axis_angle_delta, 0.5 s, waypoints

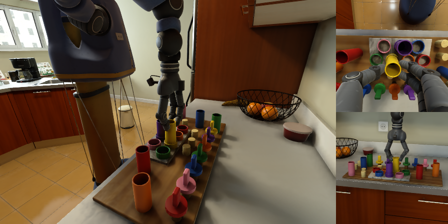R 543 -572 125, 0 0 -100, 34 94 0, 31, tips 0 -27 176, 15 27 178, -15 26 178. Base. Camera 617 -1074 365, -15 92 -37, 99 15 -2

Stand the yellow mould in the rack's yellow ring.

position: 0.0 -0.1 -1.3; gripper: 1.7; thumb: 0.0 0.7 -0.2; index: 0.0 -0.7 -0.2; middle: 0.0 -0.5 -0.1
base: 0.0 0.0 0.0
